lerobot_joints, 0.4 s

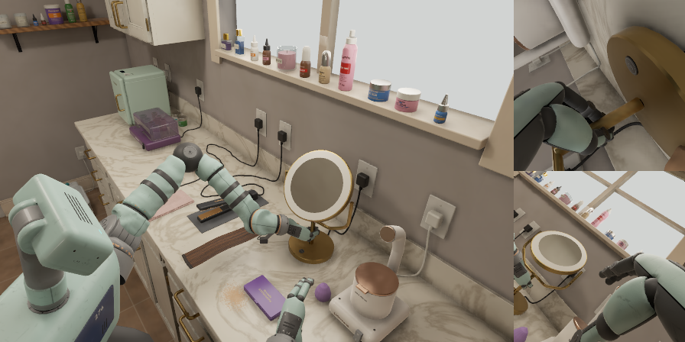R joints 109 53 -84 99 -127 -7 -126, 549 98 218, 22 73 -65, 19 62 76, 81, tips 13 -10 103, 18 89 104, 3 90 105. L joints -46 125 30 106 9 -46 66, 584 508 69, 54 76 -37, -82 58 -1, 0, tips 13 -37 103, 18 -44 105, 4 -34 100. Torso joints 169. Camera 538 -353 809, -14 84 -52, 99 16 -1
{"right_j1.pos": 109.0, "right_j2.pos": 53.0, "right_j3.pos": -84.1, "right_j4.pos": 99.2, "right_j5.pos": -127.3, "right_j6.pos": -7.4, "right_j7.pos": -126.2, "right_grip.pos": 100, "right_thumb_x.pos": 12.6, "right_thumb_y.pos": -10.3, "right_thumb_z.pos": 103.3, "right_index_x.pos": 17.8, "right_index_y.pos": 89.0, "right_index_z.pos": 104.3, "right_middle_x.pos": 3.4, "right_middle_y.pos": 89.6, "right_middle_z.pos": 105.3, "left_j1.pos": -45.7, "left_j2.pos": 125.0, "left_j3.pos": 30.3, "left_j4.pos": 106.2, "left_j5.pos": 9.3, "left_j6.pos": -46.1, "left_j7.pos": 66.0, "left_grip.pos": 0, "left_thumb_x.pos": 13.1, "left_thumb_y.pos": -37.3, "left_thumb_z.pos": 102.8, "left_index_x.pos": 18.1, "left_index_y.pos": -43.6, "left_index_z.pos": 105.4, "left_middle_x.pos": 4.1, "left_middle_y.pos": -34.3, "left_middle_z.pos": 100.0, "t1.pos": 169.2}

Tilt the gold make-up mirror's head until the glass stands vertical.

{"right_j1.pos": 97.8, "right_j2.pos": 37.2, "right_j3.pos": -66.7, "right_j4.pos": 98.7, "right_j5.pos": -139.1, "right_j6.pos": 13.8, "right_j7.pos": -136.9, "right_grip.pos": 100, "right_thumb_x.pos": 12.6, "right_thumb_y.pos": -10.3, "right_thumb_z.pos": 103.3, "right_index_x.pos": 17.8, "right_index_y.pos": 89.0, "right_index_z.pos": 104.3, "right_middle_x.pos": 3.4, "right_middle_y.pos": 89.6, "right_middle_z.pos": 105.3, "left_j1.pos": -42.0, "left_j2.pos": 122.6, "left_j3.pos": 30.5, "left_j4.pos": 118.8, "left_j5.pos": 15.7, "left_j6.pos": -56.7, "left_j7.pos": 63.5, "left_grip.pos": 0, "left_thumb_x.pos": 19.9, "left_thumb_y.pos": -73.3, "left_thumb_z.pos": 76.0, "left_index_x.pos": 14.2, "left_index_y.pos": -12.6, "left_index_z.pos": 85.3, "left_middle_x.pos": 4.7, "left_middle_y.pos": -29.7, "left_middle_z.pos": 96.1, "t1.pos": 169.0}
